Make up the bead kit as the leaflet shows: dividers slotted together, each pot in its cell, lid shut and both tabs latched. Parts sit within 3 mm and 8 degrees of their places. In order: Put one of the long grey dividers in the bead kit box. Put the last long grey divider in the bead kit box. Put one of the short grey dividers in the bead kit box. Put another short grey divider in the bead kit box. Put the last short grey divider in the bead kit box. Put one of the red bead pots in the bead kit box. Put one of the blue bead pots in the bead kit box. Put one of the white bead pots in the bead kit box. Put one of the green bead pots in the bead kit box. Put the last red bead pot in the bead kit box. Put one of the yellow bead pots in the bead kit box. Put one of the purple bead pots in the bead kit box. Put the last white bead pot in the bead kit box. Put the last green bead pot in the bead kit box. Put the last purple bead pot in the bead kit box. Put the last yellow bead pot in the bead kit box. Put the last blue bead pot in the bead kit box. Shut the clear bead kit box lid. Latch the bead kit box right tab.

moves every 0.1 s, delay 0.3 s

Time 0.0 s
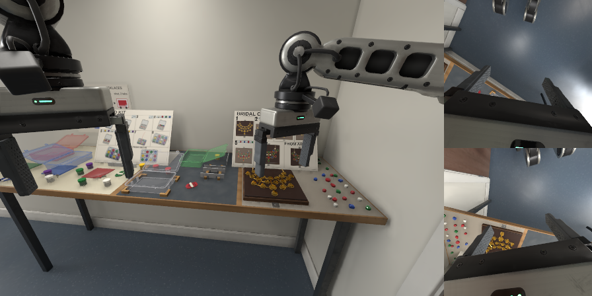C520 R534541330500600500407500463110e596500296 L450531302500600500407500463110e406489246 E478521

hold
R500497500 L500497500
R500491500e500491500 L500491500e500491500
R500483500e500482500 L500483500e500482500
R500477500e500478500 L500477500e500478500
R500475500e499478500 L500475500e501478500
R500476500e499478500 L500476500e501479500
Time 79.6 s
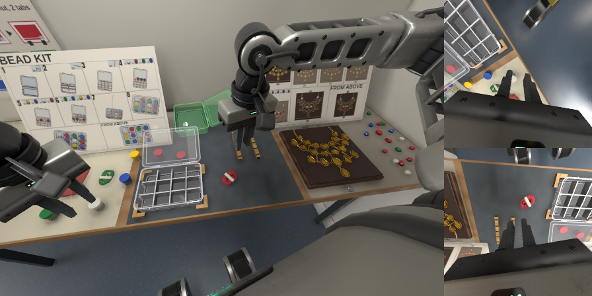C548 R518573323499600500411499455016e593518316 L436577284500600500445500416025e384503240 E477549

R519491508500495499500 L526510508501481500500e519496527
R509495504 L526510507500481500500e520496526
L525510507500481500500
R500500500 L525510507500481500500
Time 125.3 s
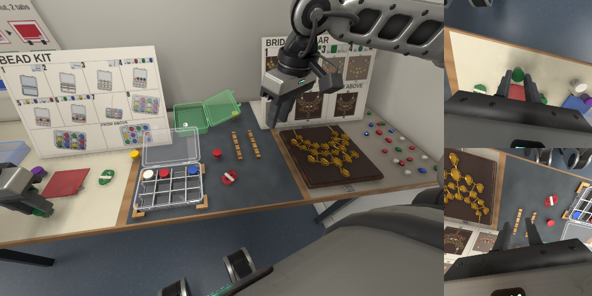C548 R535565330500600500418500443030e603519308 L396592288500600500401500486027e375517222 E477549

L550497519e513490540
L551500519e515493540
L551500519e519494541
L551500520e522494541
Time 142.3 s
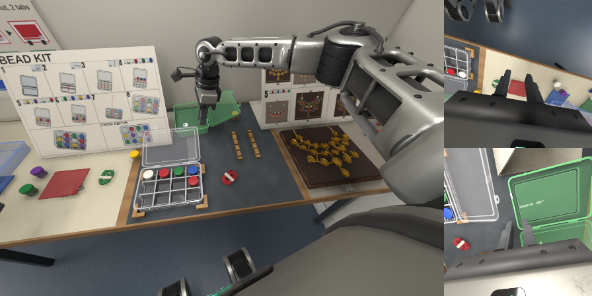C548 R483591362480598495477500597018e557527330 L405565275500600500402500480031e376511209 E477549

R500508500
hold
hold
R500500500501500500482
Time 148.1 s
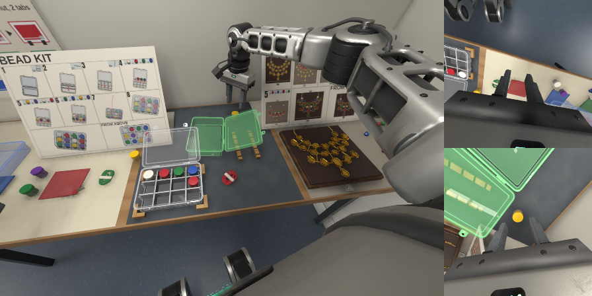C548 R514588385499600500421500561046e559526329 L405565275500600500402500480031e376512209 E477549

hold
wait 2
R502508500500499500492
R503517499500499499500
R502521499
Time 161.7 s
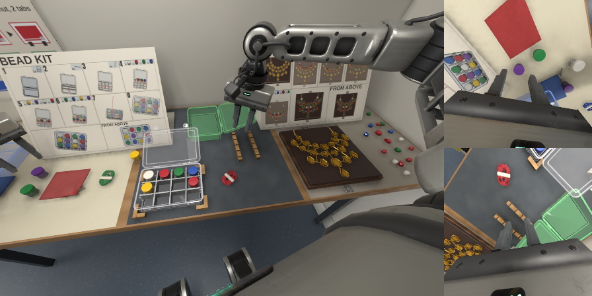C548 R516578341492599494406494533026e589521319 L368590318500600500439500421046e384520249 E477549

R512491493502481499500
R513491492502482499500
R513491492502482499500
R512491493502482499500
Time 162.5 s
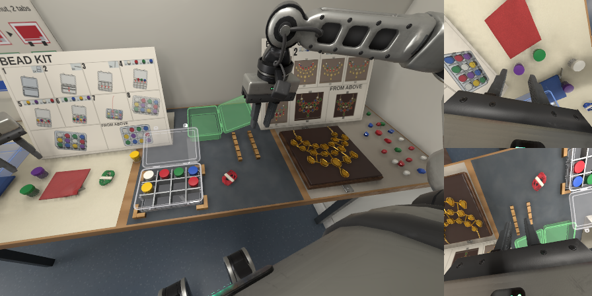C548 R527571335497600496402496480026e596520314 L368590318500600500439500421046e384520249 E477549

R512492493502483499500
R510493494502486499500
R507495496501490499500
hold
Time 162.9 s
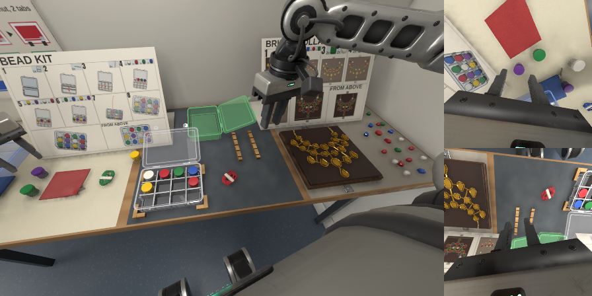C548 R533566331499600499413498451026e602520309 L368590318500600500439500421046e384520249 E477549

hold
R500500500
hold
L499501500
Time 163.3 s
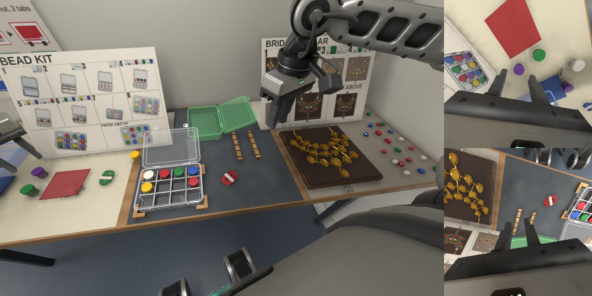C548 R535565330500600500418500443026e603520308 L368590318500600500439500421046e384520249 E477549

L497508500500499500500
L496515500
L498520500499499500500
L500520500
L500514500500500500500
L499507500
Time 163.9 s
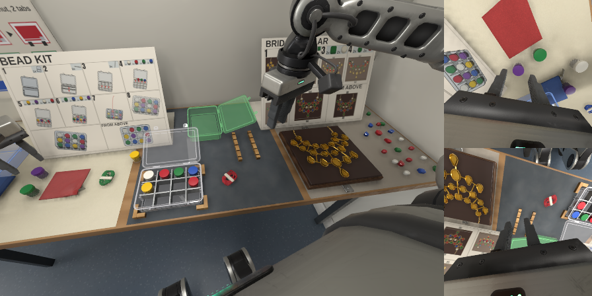C548 R535565330500600500418500443026e603520308 L367593318500600500440500420046e385522250 E477549

hold
hold
L500500500500500500476
hold
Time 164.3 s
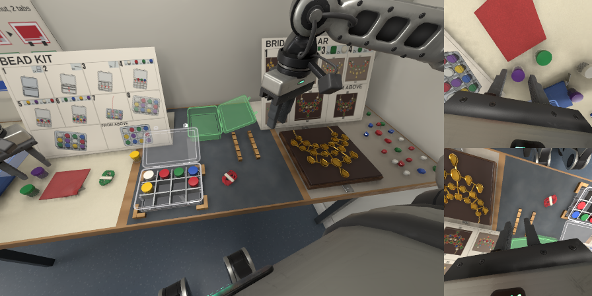C548 R535565330500600500418500443026e603520308 L366599318500600500440500420046e385525251 E477549

hold
hold
hold
hold
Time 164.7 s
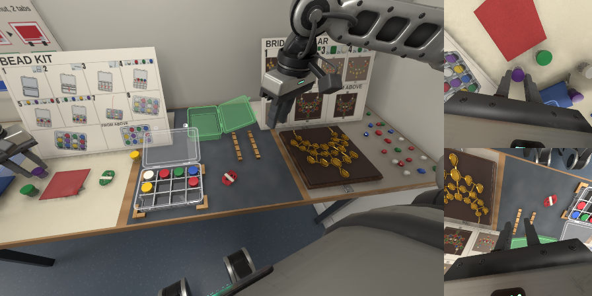C548 R535565330500600500418500443026e603520308 L366599318500600500440500420027e385525251 E477549

L500489500
L502478499
L510470498
L520469497
L535478496e497481488
Re500497499 L549490494e498484491
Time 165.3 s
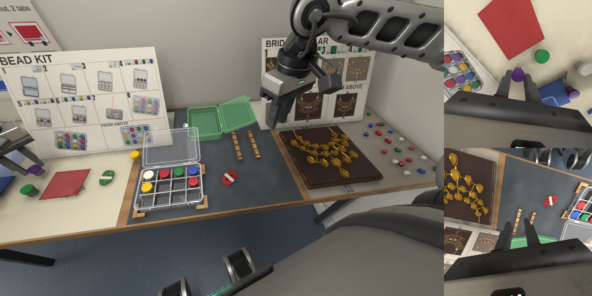C548 R535565330500600500418500443026e603520308 L367595318500600500440500420027e385523250 E477549

L555497493e500488495
L555499493e502489499
L555501493
L556500494
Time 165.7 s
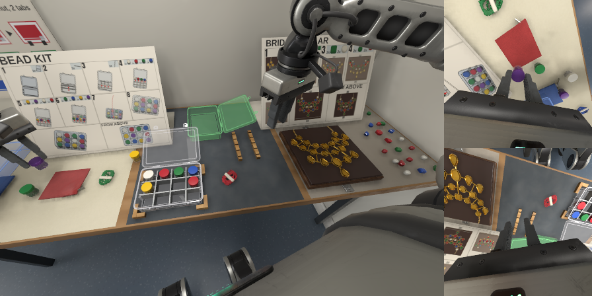C548 R535565330500600499418500443026e603519308 L381585316499600500440500420027e383514246 E477549

L557500493
L556500493
L555500493
L555500494e516492520
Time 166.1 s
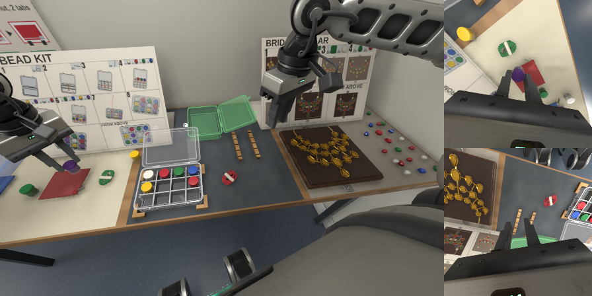C548 R535565330500600500418500443026e603519308 L406585313499600500440500420027e385510247 E477549

L556500493e519491522
L556500493e521493523
L555501493e524495524
L552502494e526496524
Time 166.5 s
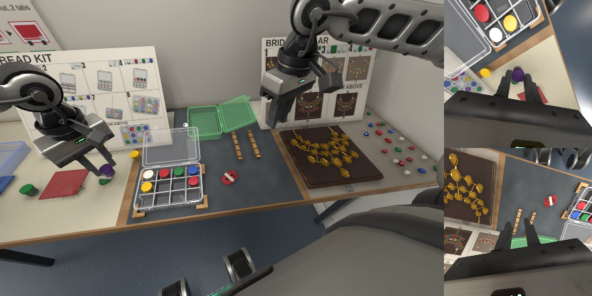C548 R535565330500600500418500443026e603519308 L433585309499600500440500420027e393506257 E477549

L540506495
L525510496
L511507499
L503502500
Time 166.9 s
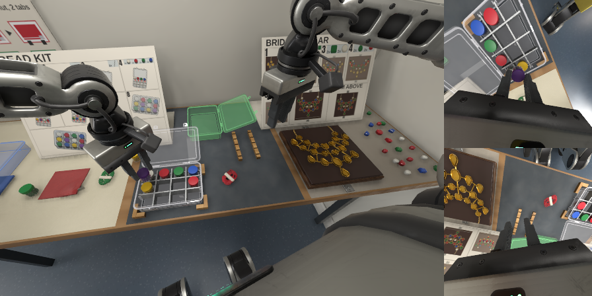C548 R535565330500600500418500443026e603519308 L454585307500600500440500420027e401505265 E477549

hold
hold
hold
L499508500
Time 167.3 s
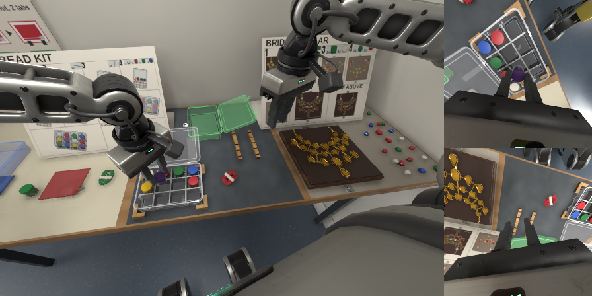C548 R535565330500600500418500443026e603519308 L461588306500600500440500420027e405506269 E477549

L499516500
L499519499501501500500
L500518500
L500513500
L500508500
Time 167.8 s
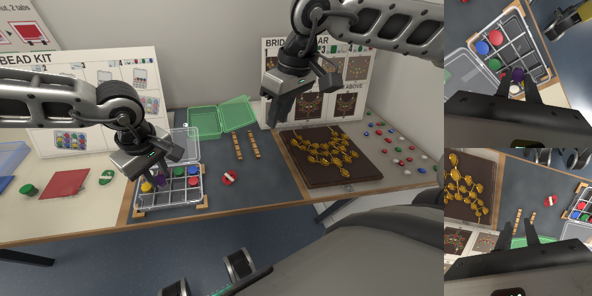C548 R535565330500600500418500443026e603519308 L461591306500600500440500420027e405508270 E477549

L500504500
L500502500500500500510
L500500500500500500504
hold
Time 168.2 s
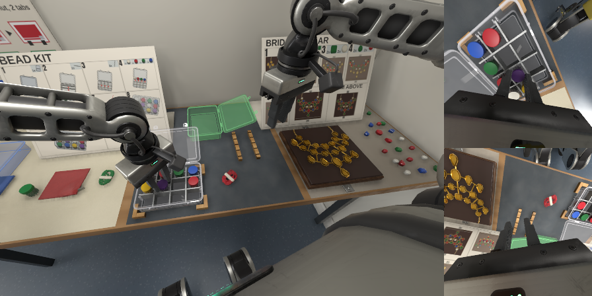C548 R535565330500600500418500443026e603519308 L461597306500600501439500420027e406511271 E477549

hold
hold
hold
hold
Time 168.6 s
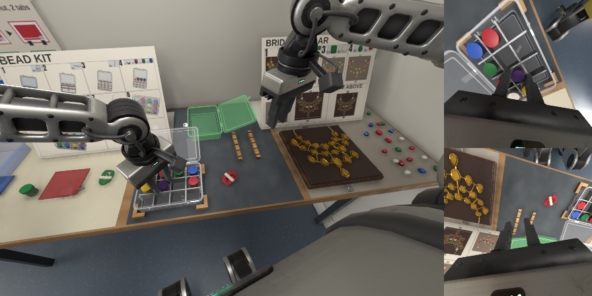C548 R535565330500600500418500443026e603519308 L461598306500600501439500420031e406511271 E477549

L500489500
L497480499
L482485496
L465495493499500500515e476495478
L454499491e471496471
L450499490
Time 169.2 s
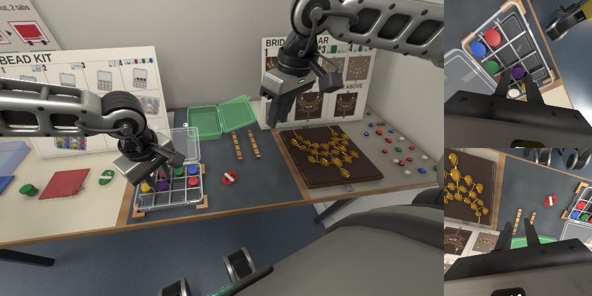C548 R535565330500600500418500443026e603519308 L460593305500600501439501421031e405509270 E477549

L448499489
L447498489
L447498489
L448499489e481503464
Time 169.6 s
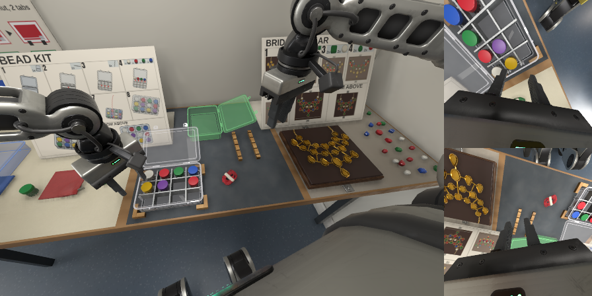C548 R535565330500600500418499443026e603519308 L442592302500600500439500421046e393508258 E477549

L448499489e484503464
L448498489e485510464
L447499489e487515467
L447499489
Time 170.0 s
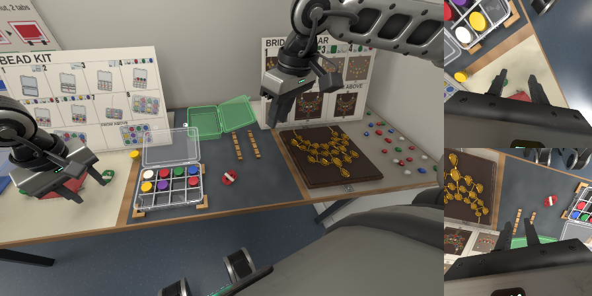C548 R535565330500600500418499443026e603519308 L416591296501600500439500421046e380510237 E477549

L448499489
L448499489
L448498489
L448498490
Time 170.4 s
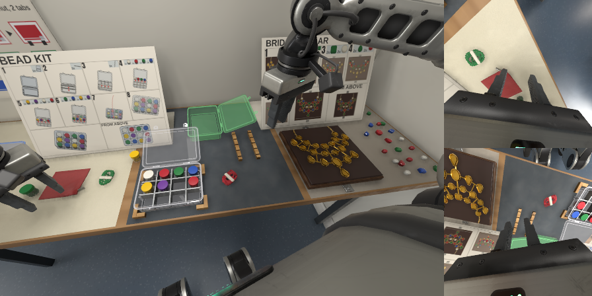C548 R535565330500600500418500443026e603519308 L393590292501600500439500421046e376515223 E477549

L448499490
L451499490e500500494
L461498492
L474498495
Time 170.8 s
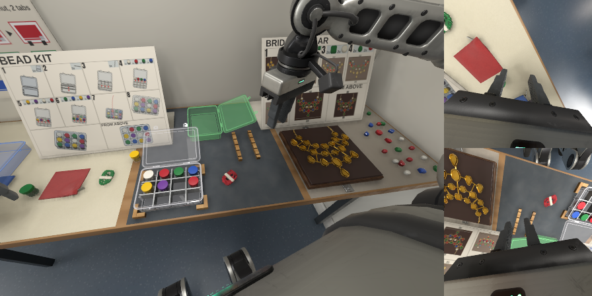C548 R535565330500600500418500443026e603519308 L369590287501600500439500421046e375518217 E477549

L487500497
hold
hold
hold
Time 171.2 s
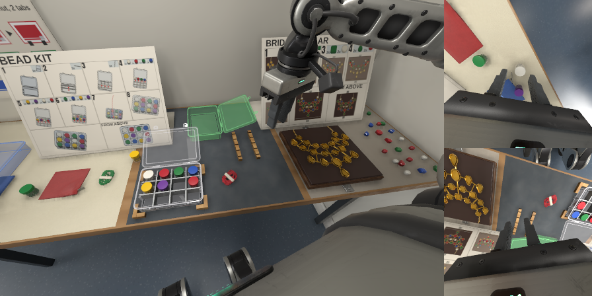C548 R535565330500600500418500443026e603519308 L355589284501600500439500421046e374518216 E477549

hold
L500508501501499500500
L500516501
L499520500
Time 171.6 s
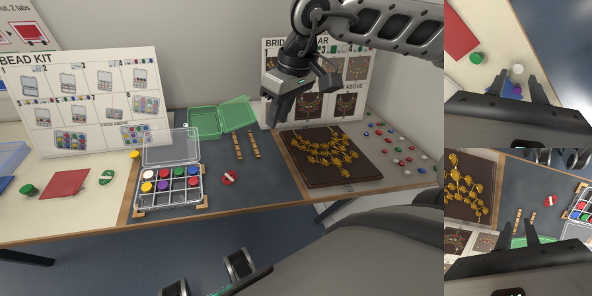C548 R535565330500600500418500443026e603519308 L354589284500600500439500421046e374518216 E477549

L500520500
L500514500
L500507500
hold
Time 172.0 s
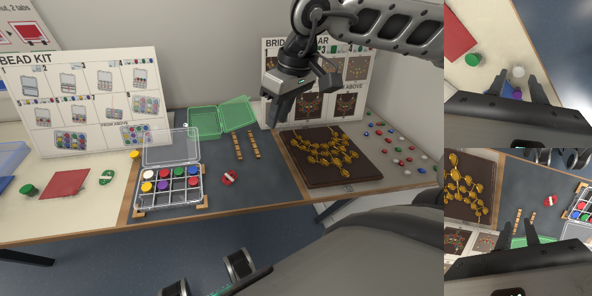C548 R535565330500600500418500443026e603519308 L354595284500600501440501420046e374520217 E477549

hold
L500500500500500500476
hold
hold
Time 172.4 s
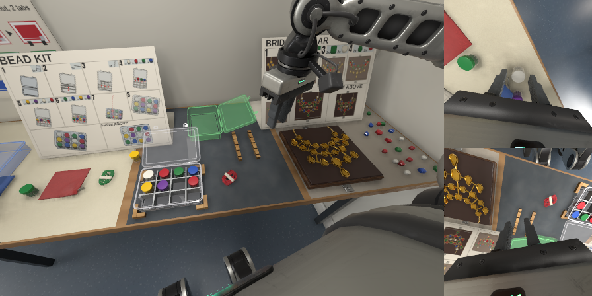C548 R535565330500600500418500443026e603519308 L354599284500600501440501420046e374521218 E477549

hold
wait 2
L500489500
L501478500
L509471502
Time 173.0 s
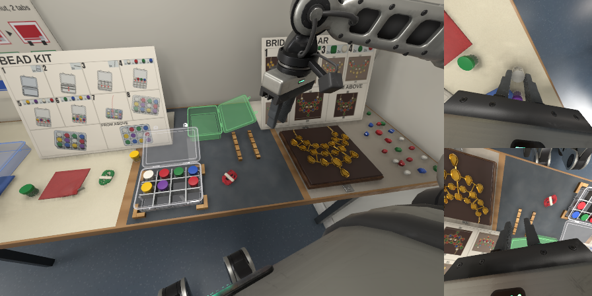C548 R535565330500600500418500443026e603519308 L354599284500600501440501420027e374521218 E477549

L520471504
L535479507
L548490510
L554497511
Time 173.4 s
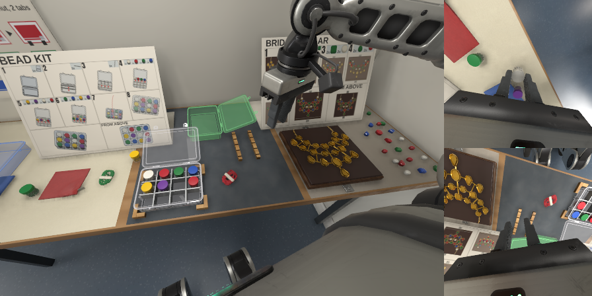C548 R535565330500600500418500443026e603519308 L356591284500600501440501420027e374519216 E477549

L555499511
L555500511e503492518
L554501511e504490521
L554500511
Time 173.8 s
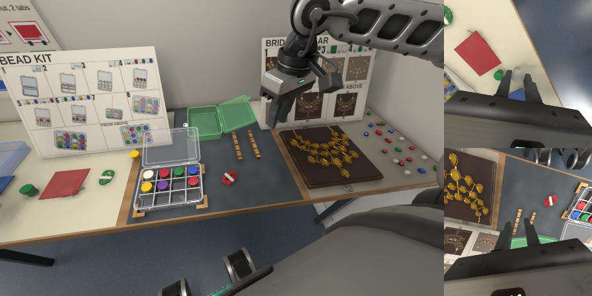C548 R535565330500600500418500443026e603519308 L375585288499600501440500420027e375517217 E477549

L555500510
L555500511
L554500511e513491535
L554500511
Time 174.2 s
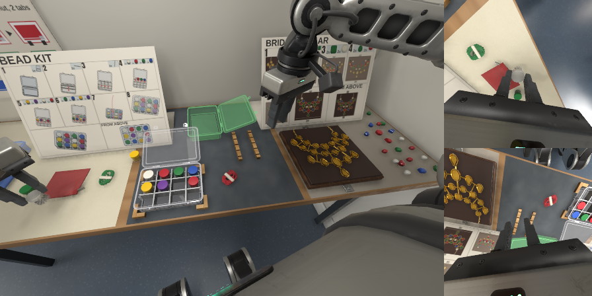C548 R535565330500600500418500443026e603519308 L399585293500600501440500420027e376513226 E477549

L554500511
L554500511
L554500511
L554500511e531494539
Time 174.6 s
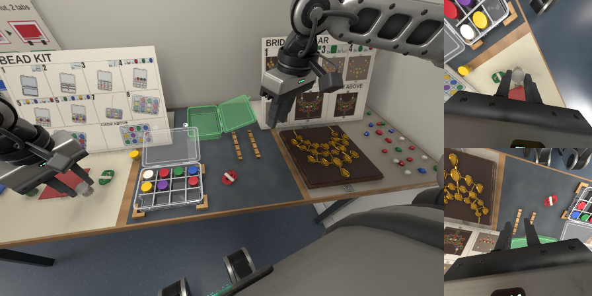C548 R535565330500600500418500443026e603519308 L426585298500600500440500420027e384509246 E477549

L554500511
L554500511
L551502510
L539506508
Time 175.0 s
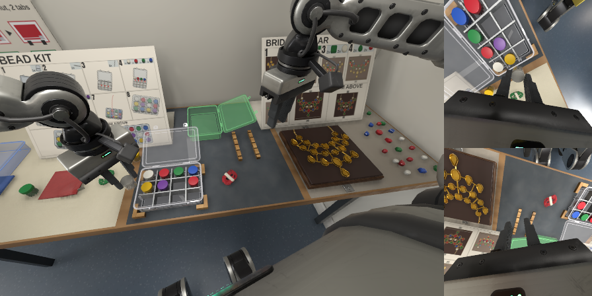C548 R535565330500600500418500443026e603519308 L450585303500600500440500420027e398507263 E477549

L525509505
L511507502
hold
L500500500
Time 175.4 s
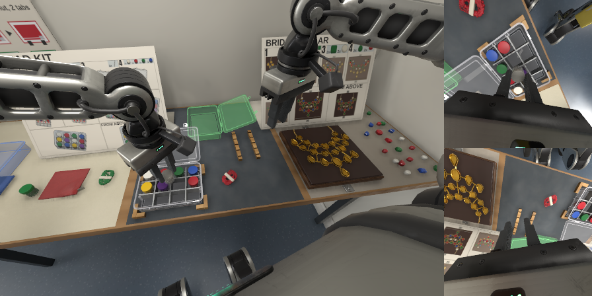C548 R535565330500600500418500443026e603519308 L468586306500600500440500420027e409509272 E477549

hold
hold
hold
L499508501
L499516501499501501500
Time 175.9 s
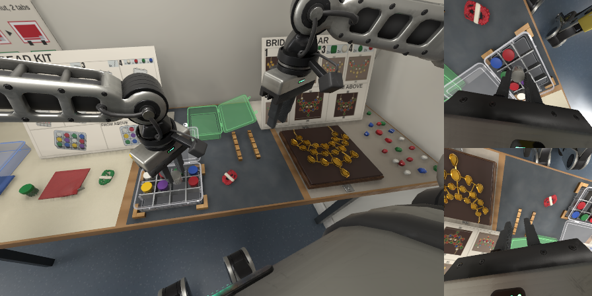C548 R535565330500600500418500443026e603519308 L471588307500600501440501420027e411510274 E477549

L499519500
L500517500e503505503
L500513500
L500507500
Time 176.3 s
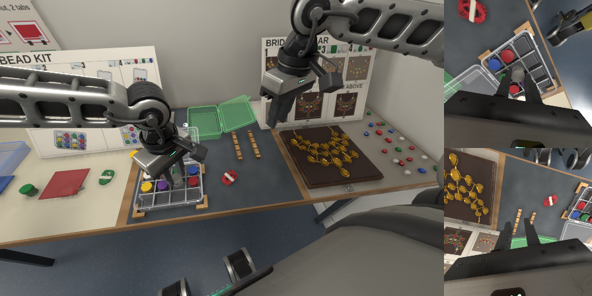C548 R535565330500600500418500443026e603519308 L471592307499600500439499421027e412512275 E477549

L500504500
L500502500500500500510
L500501500500500500504
hold
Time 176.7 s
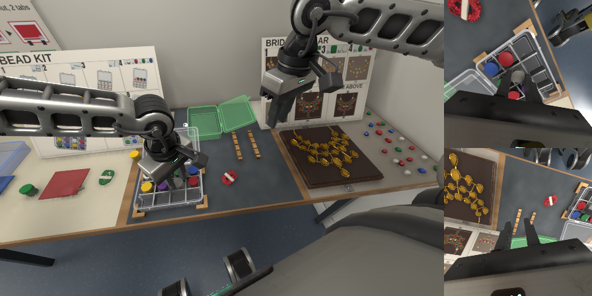C548 R535565330500600500418500443026e603519308 L471597307499600500439499420027e413514276 E477549

hold
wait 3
L500489500
L497480500
L484485499500502500500
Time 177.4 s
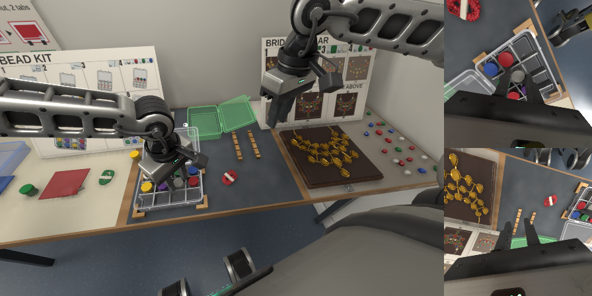C548 R535565330500600500418500443026e603519308 L471598307499600500439499420031e413514276 E477549

L468494499500505500515
L456499499500507500500
L452499498500507500500
L450498498500507500500
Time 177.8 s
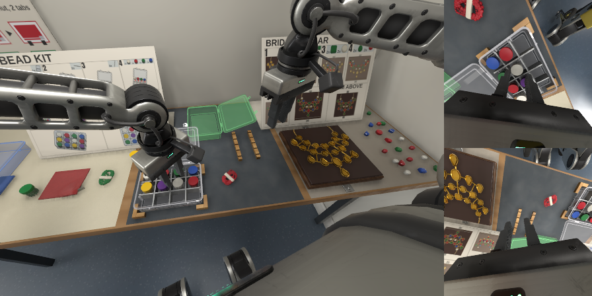C548 R535565330500600500418499443026e603519308 L468592307499600500438500421031e410511274 E477549

L449498498500508500500e472498470
L449499498500508500500
L450499498500507500500
L449499498500507501500
